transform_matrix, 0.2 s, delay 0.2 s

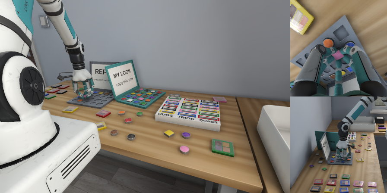R 547 281 30, 1 0 -100, 100 -4 1, 27, tips 0 -23 147, 19 -6 147, 12 17 147, -12 17 147, -21 -6 147. Base. Camera -74 -318 333, 86 33 -38, 34 -94 -4
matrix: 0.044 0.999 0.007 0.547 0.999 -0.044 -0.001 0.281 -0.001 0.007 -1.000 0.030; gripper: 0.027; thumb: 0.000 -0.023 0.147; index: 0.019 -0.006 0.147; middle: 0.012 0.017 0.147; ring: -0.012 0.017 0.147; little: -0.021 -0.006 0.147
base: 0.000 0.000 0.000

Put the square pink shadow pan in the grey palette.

matrix: 0.045 0.999 0.006 0.548 0.999 -0.045 -0.002 0.280 -0.001 0.006 -1.000 0.026; gripper: 0.030; thumb: 0.000 -0.024 0.147; index: 0.020 -0.006 0.147; middle: 0.013 0.018 0.147; ring: -0.012 0.018 0.147; little: -0.022 -0.007 0.147
